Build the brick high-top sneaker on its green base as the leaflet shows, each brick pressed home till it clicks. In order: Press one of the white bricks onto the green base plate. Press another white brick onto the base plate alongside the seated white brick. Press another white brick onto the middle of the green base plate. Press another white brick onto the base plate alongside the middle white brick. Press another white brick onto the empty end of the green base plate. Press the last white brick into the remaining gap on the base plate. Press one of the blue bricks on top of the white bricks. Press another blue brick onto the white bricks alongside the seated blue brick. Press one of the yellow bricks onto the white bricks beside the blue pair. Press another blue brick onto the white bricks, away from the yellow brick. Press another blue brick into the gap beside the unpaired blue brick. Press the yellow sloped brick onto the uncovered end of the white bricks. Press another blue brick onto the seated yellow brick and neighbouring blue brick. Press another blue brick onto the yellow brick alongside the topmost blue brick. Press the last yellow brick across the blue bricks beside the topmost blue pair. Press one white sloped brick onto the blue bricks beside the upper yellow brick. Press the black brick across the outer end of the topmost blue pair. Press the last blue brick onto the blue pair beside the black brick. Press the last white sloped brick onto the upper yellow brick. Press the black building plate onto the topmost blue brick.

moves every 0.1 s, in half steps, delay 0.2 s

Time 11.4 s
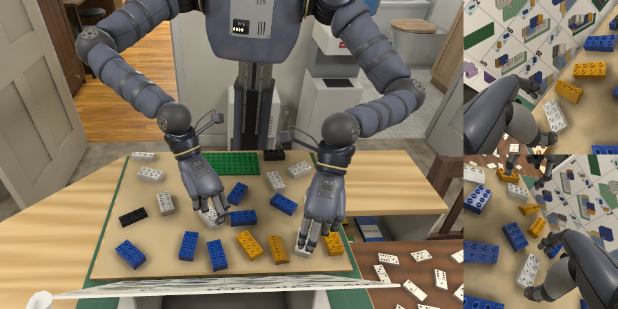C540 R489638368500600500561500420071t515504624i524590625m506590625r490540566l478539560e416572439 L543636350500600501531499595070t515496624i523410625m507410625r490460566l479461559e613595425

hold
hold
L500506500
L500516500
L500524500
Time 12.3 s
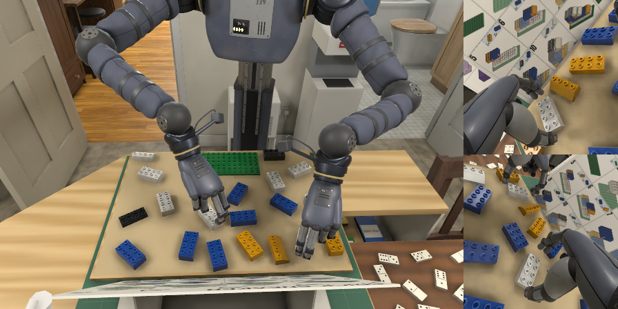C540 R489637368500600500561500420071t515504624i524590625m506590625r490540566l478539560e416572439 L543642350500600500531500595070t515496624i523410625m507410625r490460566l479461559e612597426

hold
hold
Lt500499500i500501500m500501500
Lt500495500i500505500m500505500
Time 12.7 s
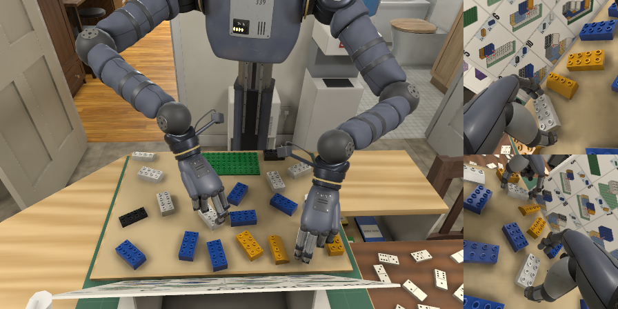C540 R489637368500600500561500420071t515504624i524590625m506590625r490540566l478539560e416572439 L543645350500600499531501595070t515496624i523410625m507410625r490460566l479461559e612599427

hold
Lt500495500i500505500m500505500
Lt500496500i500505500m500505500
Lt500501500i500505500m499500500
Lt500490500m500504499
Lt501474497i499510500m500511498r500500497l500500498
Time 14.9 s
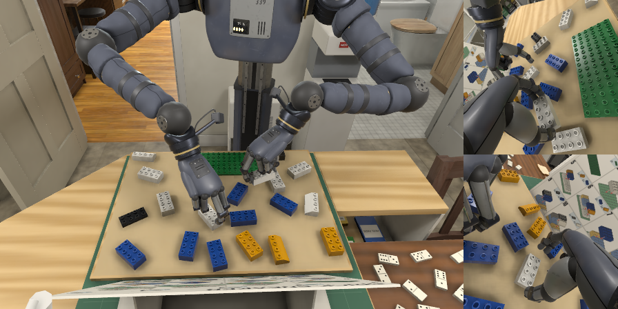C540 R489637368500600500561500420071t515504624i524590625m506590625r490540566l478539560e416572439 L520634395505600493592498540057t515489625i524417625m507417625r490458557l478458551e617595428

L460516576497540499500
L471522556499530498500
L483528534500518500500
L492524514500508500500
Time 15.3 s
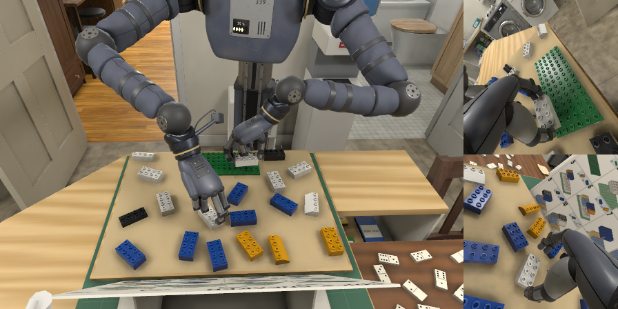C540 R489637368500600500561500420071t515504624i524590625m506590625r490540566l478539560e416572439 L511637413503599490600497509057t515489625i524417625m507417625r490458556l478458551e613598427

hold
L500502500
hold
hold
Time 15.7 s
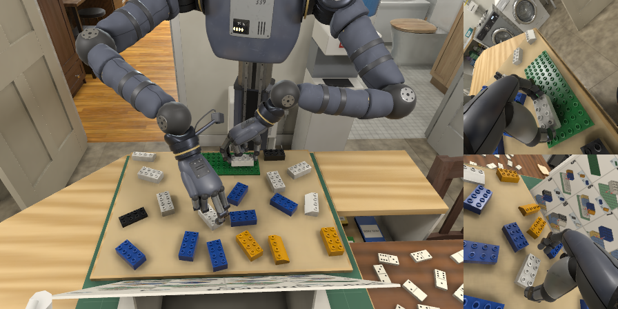C540 R489637368500600500561500420071t515504624i524590625m506590625r490540566l478539560e416572439 L510640416503599490600497503057t515489625i524417625m507417625r490458556l478458551e611600427

R500506500 L502504499
R500516500502500499500 L502512499
R500524500 L505514497503500501500
R500530500 L509508492
R500528500 L507506493507500503500
R500520500 L502510496517498504500
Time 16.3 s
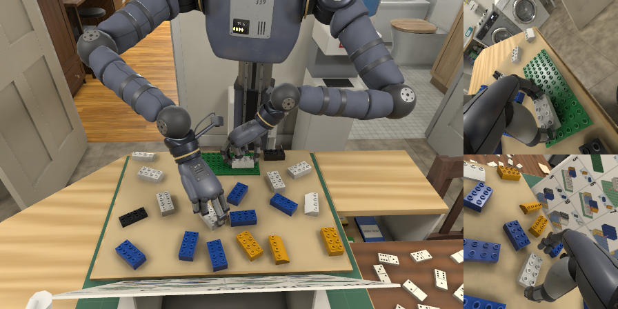C540 R489640368500600500561500420071t515504624i524590625m506590625r490540566l478539560e416574439 L510642415503599490600497503057t515489625i524417625m507417625r490458556l478458551e611600428

R501512502 L499516498518498506500
L499522498t505459489r500499500
L498528501
L499532503t503458489
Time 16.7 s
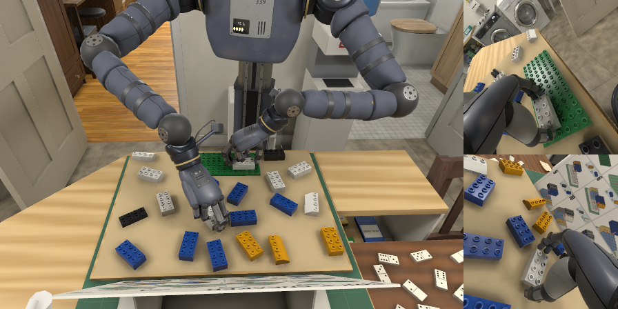C540 R489645368500600500561500420071t515504624i524590625m506590625r490540566l478539560e417576439 L511643414500600499600500504057t515490624i524418625m507418625r490458556l478458551e612599428

L501532502
L501532502
L501524502
L503510501
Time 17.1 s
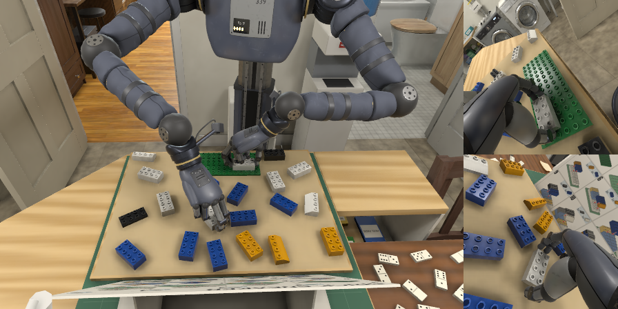C540 R489645368500600500561500421071t515504624i524590625m506590625r490540566l478539560e417576439 L510644414499600499600501504057t515491624i523419625m507419624r490457556l478458551e612600429

L503504501
hold
hold
hold
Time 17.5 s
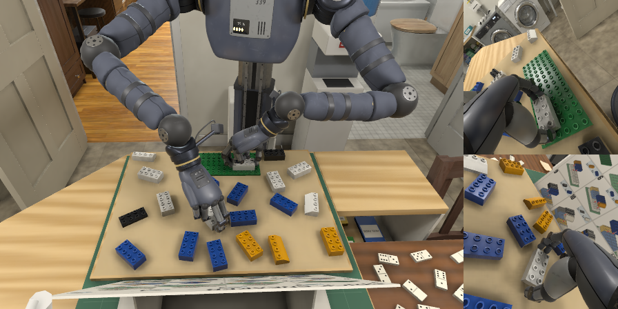C540 R489645368500600500561500420071t515504624i524590625m506590625r490540566l478539560e417576439 L510644414499600500600501504057t515491624i523419625m507419624r490457556l478458551e613600428

Rt500501500i500499500m500499500 Lt503460491m499518496
Rt500505500i500495500m500495500 L501504502t501480498i499509500m500509499
Ri500495500 L501500502t500501500i500499500m501500500
Rt500504500i500495500m500495500 Lt500502500i500499500m500499500
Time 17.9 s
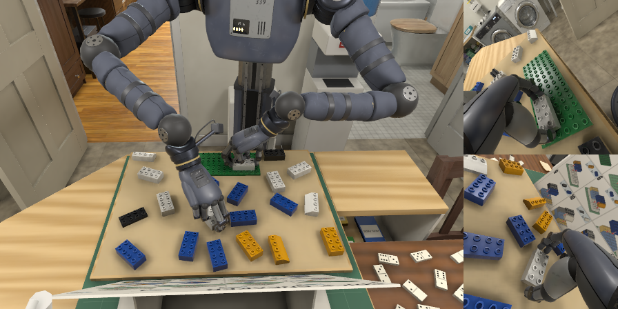C540 R489645368500600500561500420070t515504624i524589625m506590625r490540566l478539560e417576439 L510644414499600500600501504057t514491624i523419625m506418625r490457556l478458551e613600428

Rt500504500i500495500m500495500 L500500500t500503500i500498500m500498500
Rt500499500i500495500m500495500 L500498500t500503500i500497500m500497500
R500496500t501507500i500497500m500497500 L501494502t500507500i500492500m500492500r500502502l500501502
R502482503t502524497i499491499m500491498r500500497l501500498e494486499 L504482500500504500500t500504500i500494500r500502504l501502503
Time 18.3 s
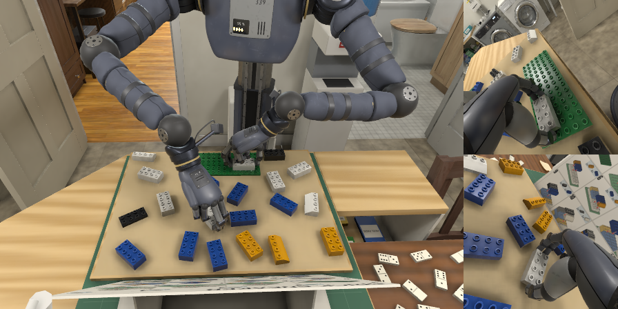C540 R489645368500600500561500420061t515508624i524584625m506584625r490540566l478539560e417576439 L510644414500600500600500504063t514494624i523416625m506416625r490457556l478458551e613600428

R504466510500496500500t503540492i499484498m499485496e488478500 L511470498500510500500t500501500i500497500m500497500r500502507l501502505
R511458533498484501500t503541490i498481497m499482495r500500497l501500497e480474505 L529468498500524500500
R520458558497474502500t503542489i498478497m499479495r500500497l501500497e472474512 L550472497500538500500t501498500
R527464582497464502500r500500497e470478516 L567478494500548500500r500500502l500500502
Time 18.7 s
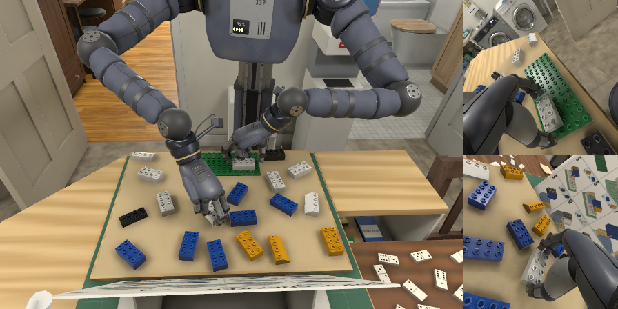C540 R490640369500600500563500422057t515510624i524583625m506583625r490540564l479539558e416574439 L512639414500600500600500498074t514498624i523410625m507409625r490459562l479461555e613598427

R532474593497458502500r500500497l500500498e471484518 L574484494500556500500r500500502
R533482599497456502500i499477497r500500497l500500498e476490518 L576490493502560499500r500500502l500500502
R534486601496454500500e481490514 L577494492502560499500r500500502
R533492599496454500500r500501497l500501498 L579496491500560500500l501500501
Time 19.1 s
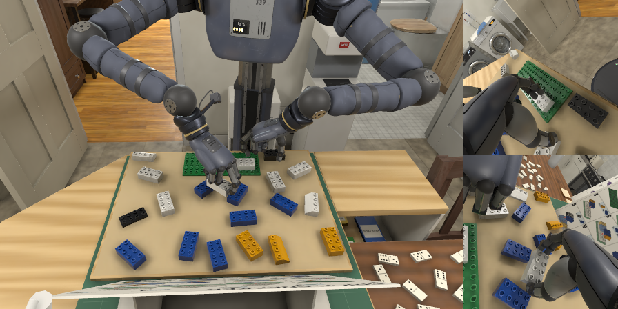C540 R496633387499600496581499442057t515511624i523583625m506583625r490540560l479539555e410569442 L527635413500600500593500462072t515497624i523410625m507410625r490459565l478461558e621589427

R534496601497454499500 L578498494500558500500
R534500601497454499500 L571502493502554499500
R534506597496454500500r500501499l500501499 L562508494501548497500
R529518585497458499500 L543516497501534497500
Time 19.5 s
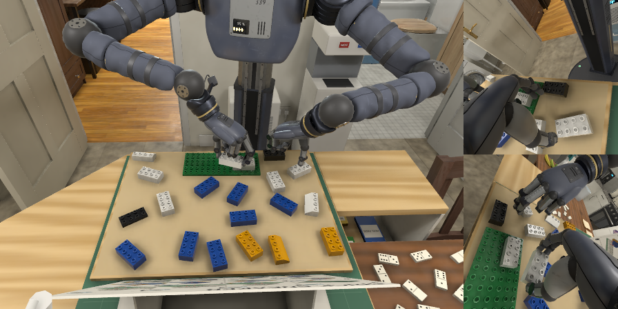C540 R503631408500600493596497472057t515511624i524583626m506583625r490541557l479540552e407568445 L543634412499600500568500427072t515497624i523410625m507410625r490459566l479461559e626584428

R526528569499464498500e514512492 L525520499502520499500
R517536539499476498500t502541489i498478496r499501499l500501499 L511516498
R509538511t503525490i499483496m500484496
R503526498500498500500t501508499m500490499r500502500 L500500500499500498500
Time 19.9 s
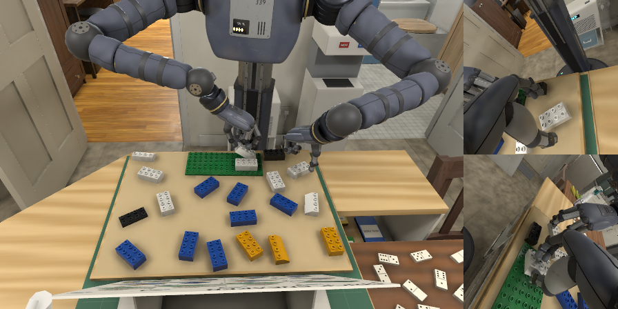C540 R509636424503599490600497501008t517542618i522564623m505566621r490541557l478541552e408570445 L551637411499600501551501414072t515497624i523410625m507410625r490459566l479461559e626584428

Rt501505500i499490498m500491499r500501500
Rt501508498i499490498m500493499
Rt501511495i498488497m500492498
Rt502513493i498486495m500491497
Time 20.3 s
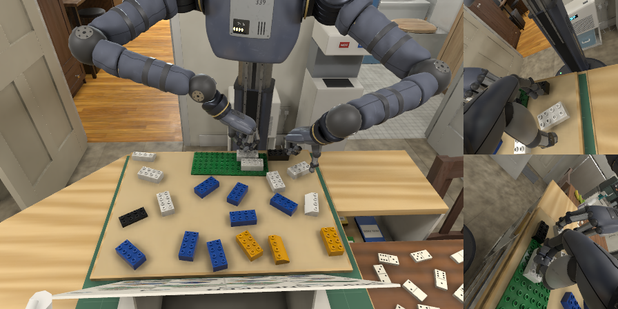C540 R510639425504599490600496503000t517551616i522557622m506554620r490543556l478542551e409572444 L551637411500600500551500414072t515497624i523410625m507410625r490459566l479461559e626584428

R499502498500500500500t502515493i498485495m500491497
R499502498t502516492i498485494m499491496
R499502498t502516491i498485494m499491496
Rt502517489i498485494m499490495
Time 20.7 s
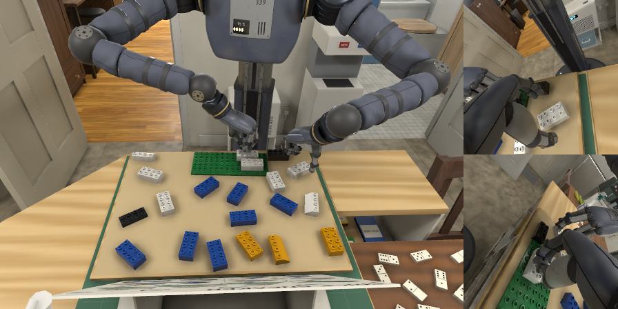C540 R510639425505599490600496504000t517551617i523556624m506551621r490543556l478542551e409572444 L551638411500600500551500414072t515497624i523410625m507410625r490459566l479461559e626584428

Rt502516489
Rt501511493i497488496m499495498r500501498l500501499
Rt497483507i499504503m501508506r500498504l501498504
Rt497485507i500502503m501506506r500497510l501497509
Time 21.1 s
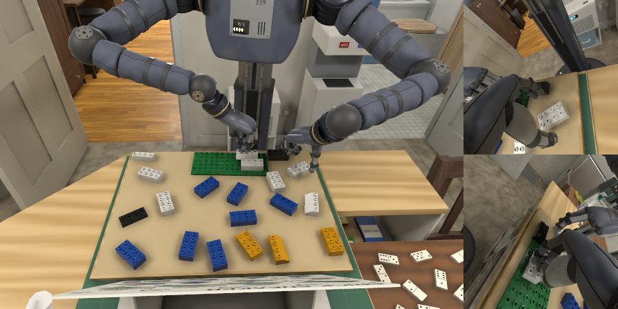C540 R510639425504599490600496504000t517553616i526553624m505546619r490543556l478542551e409572444 L551638411500600500551500414072t515497624i523410625m507410625r490459566l479461559e626584428

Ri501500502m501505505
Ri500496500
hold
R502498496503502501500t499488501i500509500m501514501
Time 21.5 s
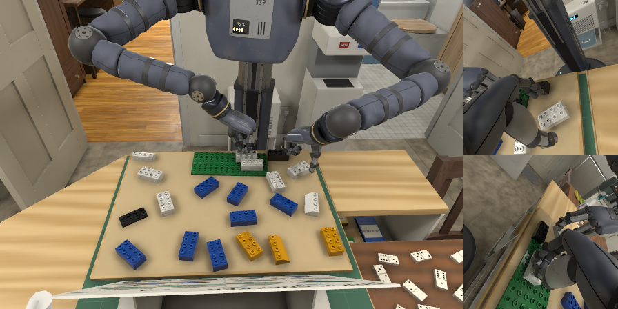C540 R510639425504599490600496503000t515541622i525555627m505550624r490540565l479539559e409572444 L551638411500600500551500414072t515497624i523410625m507410625r490459566l479461559e626584428

R506496491507504503500t499478502i501517500m501520501
R512492485510504505500t500467501i499525500m501528500
R516490483513504506500t500460498i498523499m500525500
R515490486513504506500t500477499i498522499m500521500
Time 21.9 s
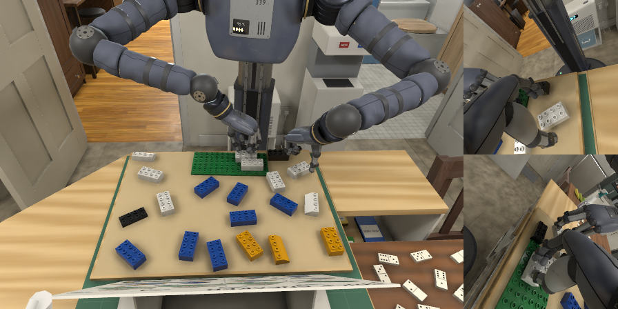C540 R511638424503600493600497501023t515527624i526565627m506565625r490540566l479539559e410572443 L551637411500600500551500414072t515497624i523410625m507410625r490459566l479461559e626584428

Rt500494500
Rt502505501i500506499m500505500
Rt500505501
hold
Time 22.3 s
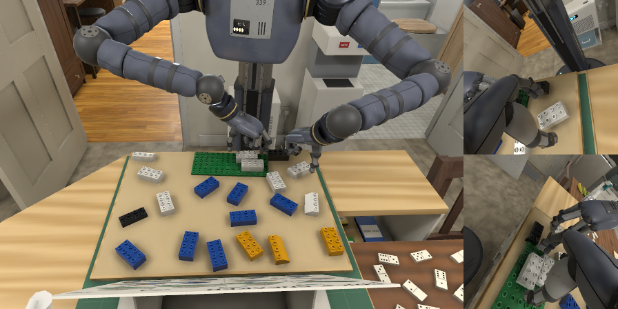C540 R513637422499600500600501499075t515500624i524590626m506590625r490540566l479539559e415571439 L551638411500600500551500414072t515497624i523410625m507410625r490459566l479461559e626584428

hold
hold
hold
hold
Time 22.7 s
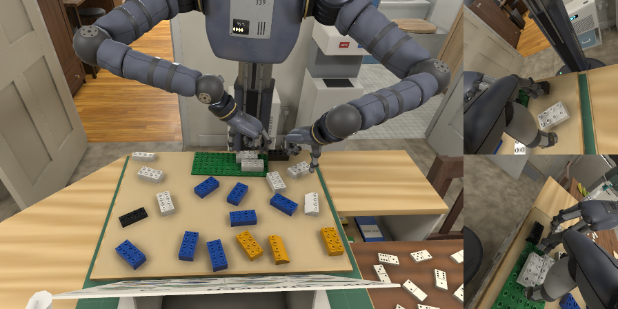C540 R513637422499600500600501499071t515504624i524590625m506590625r490540566l479539559e415570439 L551638411500600500551500414072t515497624i523410625m507410625r490459566l479461559e626584428

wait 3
R502496499500504500500
R502496496499506498500
R501508497
R500522500500502500500
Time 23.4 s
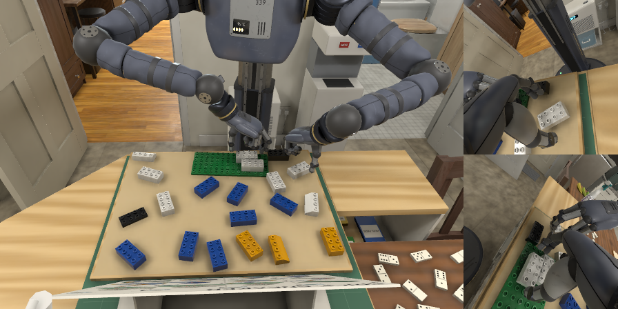C540 R513637422499600500600501498071t515504624i524590625m506590625r490540566l479539559e415570439 L551638411500600500551500414072t515497624i523410625m507410625r490459566l479461559e626584428

R501530502
R501528502
R500516500
R500506500
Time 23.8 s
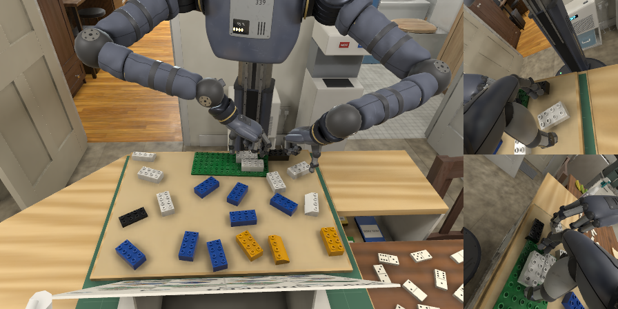C540 R513640421500600500600500496071t515504624i524590625m506590625r490540566l479539559e415573440 L551638411500600500551500414072t515497624i523410625m507410625r490459566l479461559e626584428

hold
hold
Rt500504500i500494500m500496500 L504488507t500495500i500504500m500504500
Rm500495500 L511472517t500487500i500512500m500512500
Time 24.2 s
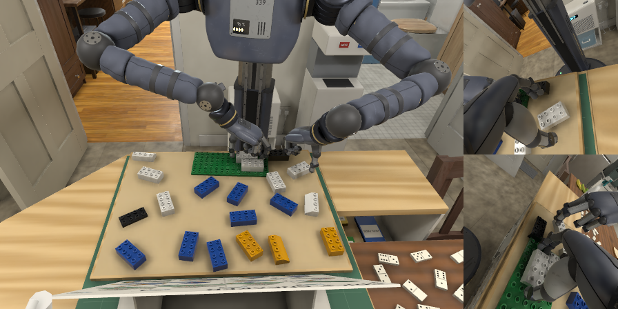C540 R514643422500600500600500496071t515504624i524590625m506590625r490540566l479539559e415574440 L551638411500600500551500414072t515497624i523410625m507410625r490459566l479461559e626584428

Rt500504500i500494500m500495500 L516456530t500487500i500512500m500512500
Rt500504500i500494500m500495500 L520450537t500489500i500511500m500512500
Rt500499500m500495500 L517468532t500492500i500504500m500503500r500500499
R500498500t500499500i500500501m500495500 L511492521t499500500i500503500m500502500r500501500
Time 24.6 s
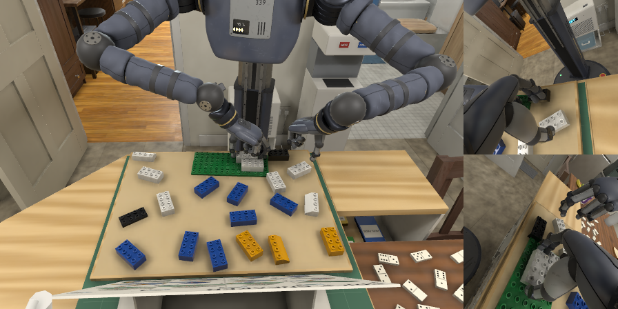C540 R514643421500600500600500496062t515507624i524584625m506585625r490540566l479539559e415574440 L554631415500600500551500414049t515485624i523421625m507421625r490459566l479461559e629581430

R504492502498500501500t500508500i500497500m500498500 L504504510t500497500i500503500m500503500
R510486505494500501500t502525498i499490499m500492498r500501498l500500498 Lt501485497i499510499m499510498r500500498l500500498
R519480512488498503500t503539493i499482497m499485496r500500497l501500497 Lt500495500i500503500m500502500r500499500l500500501
R525478513486498504500t503542491i498479497m499481495r500500497 L501500502t500503500i501498500m500498500l500500501
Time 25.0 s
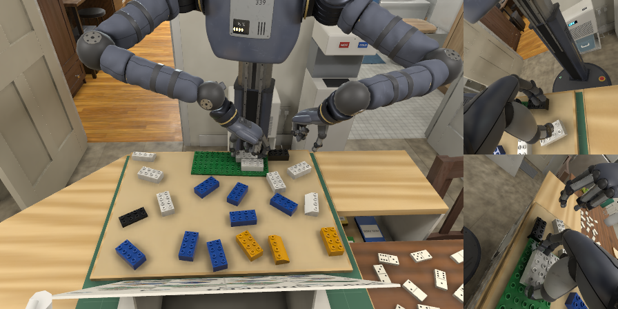C540 R514642422499600499600501496060t515507624i524582626m506582626r490540566l479539559e415574440 L556629419500600500551500414039t515480624i523427625m507426625r490460566l479461559e633579433

R520492509490498504500t503542490i498477496m499480495r500500497l501501497 Lm500495501r500500501
R510510501495500503500r500500497 Lm500498501
R501514497l500500498e507500496 Li500499500
R499506498r500501497l500500498
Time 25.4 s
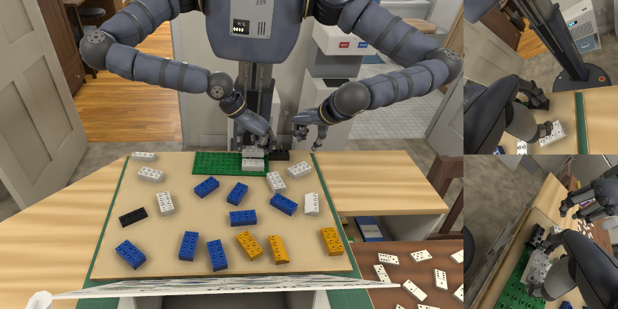C540 R518639423497600491600503497057t515509625i524581625m506582625r490540562l479540556e418573438 L556629419500600500551500414037t515479624i524427625m506426625r490460566l479461560e633579433

hold
Rr500501497l500501498
R501502502
R503508501498498501500
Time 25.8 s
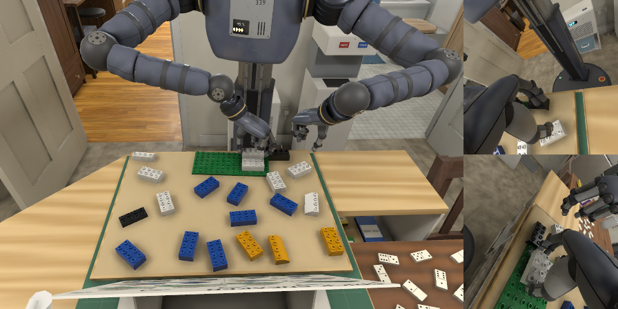C540 R518640423497599490600503497057t515509625i524581625m506582625r490541559l479540553e419573437 L556629419500600500551500414039t515480624i524426625m506426626r490460566l479461560e633579433

R503514498r500501499l500501499
R499512494
R493506493
R495506496510500496500r499501499l500500499
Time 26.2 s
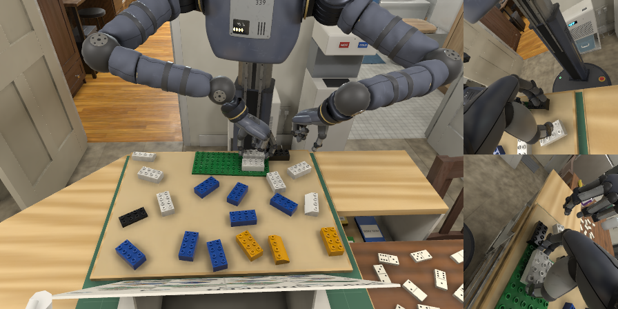C540 R519642423496599490600504498057t515509625i524581625m506582625r490542557l478541552e420574437 L556629419500600500551500414039t515480624i524426625m506426626r490460566l479461560e633579433

R501510497519500493500
R502516499516500495500
R503524501
R502530503
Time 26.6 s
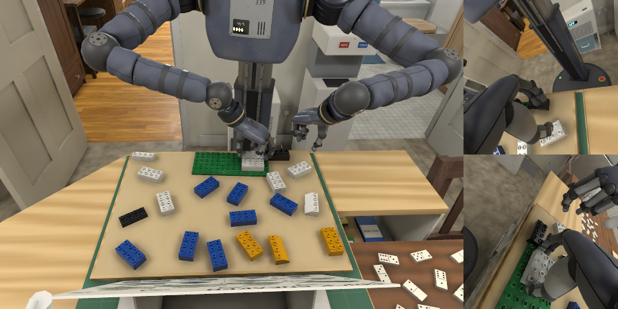C540 R518643422499600498600501498057t515509625i523581625m506581625r490543556l478542551e420574437 L556629419500600500551500414039t515480624i524426625m506426626r490460566l479461560e633579433

R502532503
R499532503
hold
R497518502
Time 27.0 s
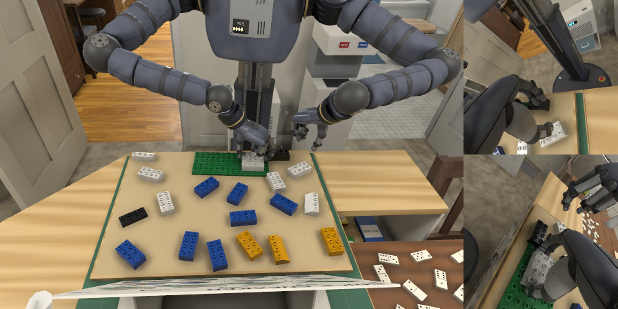C540 R519644422500600498600500498057t515507624i523579625m506579624r489543556l478542551e420575437 L556628419500600500551500414039t515480624i524426625m506426626r490460566l479461560e633579433

R497506502
R498504501
hold
hold
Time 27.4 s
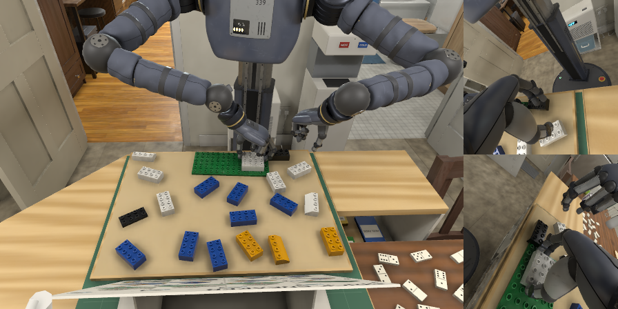C540 R519644422499600499600501498057t515507624i523579625m506579625r489543556l478542551e420575437 L556629419500600500551500414039t515480624i524426625m506426626r490460566l479461560e633579433

hold
R499502503t502534495i499484498m500486497
R499498503t500512499i500495499m500495499
R499494503t500499500i500501500m500501500
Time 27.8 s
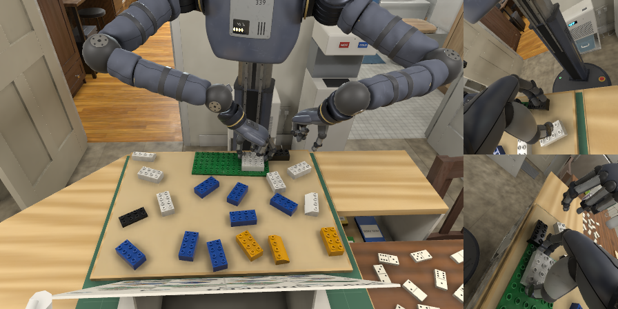C540 R518644422499600499600501498057t515507624i523580625m506580625r489543556l478542551e420575437 L556629419500600500551500414039t515480624i524426625m506426626r490460566l479461560e633579433

R499486503t500498500i500502500m500502500
R501466502t500497500i500503500m500503500
R493452500t500497500i500504500m500504500
R458464498500500512500t500496500i500507500m500507500r500500503l501499504e478454502
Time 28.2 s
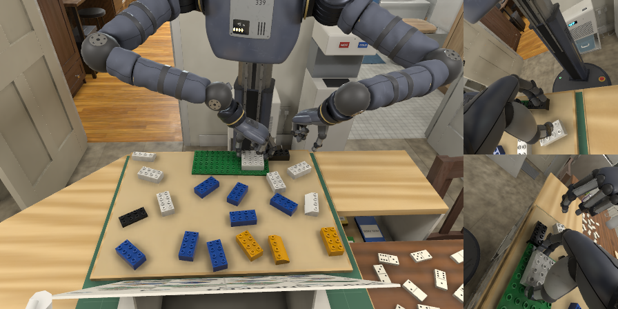C540 R518642422499600499600501498062t515504624i523582625m506582625r489543556l478542551e419574437 L556629419500600500551500414039t515480624i524426625m506426626r490460566l479461560e633579433

R429492499502500522500t500499500i500506500r500499504l500499503
R443520500502498518500r500498507l501498506
R478538502503498508500t500502500r500499504l500500503
R497542499r500501503l500500503
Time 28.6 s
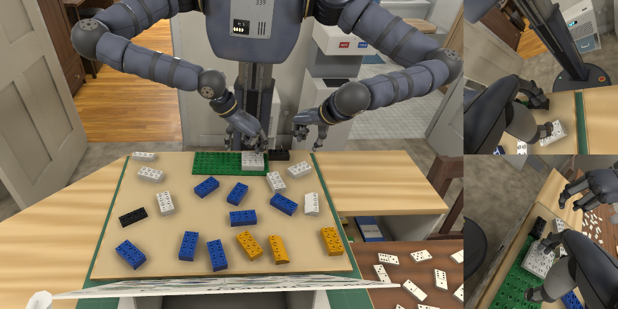C540 R508637422490599499599510498072t515502624i523589625m506589625r490542559l478541554e415566438 L556629419500600500551500414039t515480624i524426625m506426626r490460566l479461560e633579433

R500542500r500500502l500500502
R497544499i501505500m501504501
R494538499i501508501m501507502
R494508499i501510501m501508503r500500501l501500501
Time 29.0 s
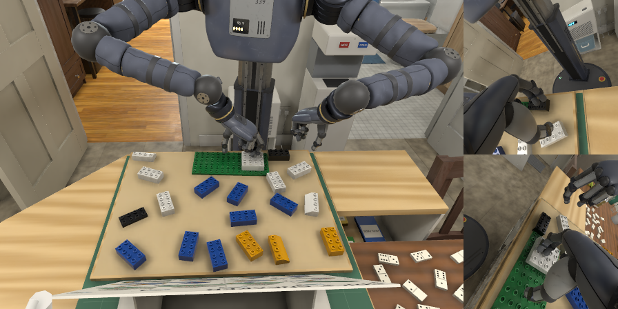C540 R508640422492600499600508499066t515503624i523583625m506584623r490541564l478540558e414568439 L556628420500600500551500414039t515480624i524426625m506426626r490460566l479461560e633579433

R496480500i500511501m501509503r500500502
R501478502i500509500m501507502
R504484502m500503500r500499501l500499501
Ri500497500m499498499
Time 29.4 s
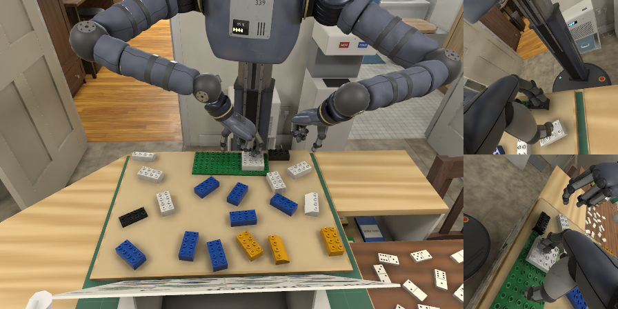C540 R507638422490600500599510499074t515503624i524593626m507592626r490541565l479540559e414568439 L556629419500600500551500414039t515480624i524426625m506426626r490460566l479461560e633579433

R498498501i500495500m499496499
hold
hold
R501500497i500499500
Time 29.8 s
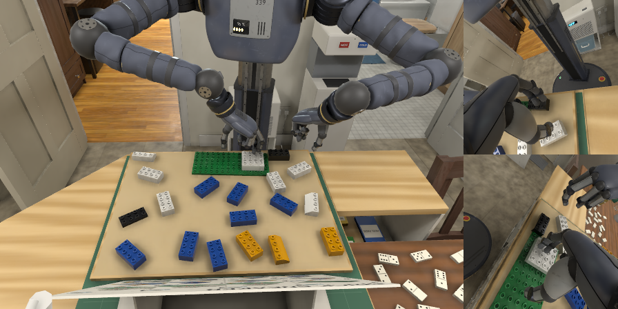C540 R507637422488599500599512499072t515503624i524591626m506591625r490540566l478539560e414566438 L556628419500600500551500414039t515480624i524426625m506426626r490460566l479461560e633579433

hold
hold
hold
hold
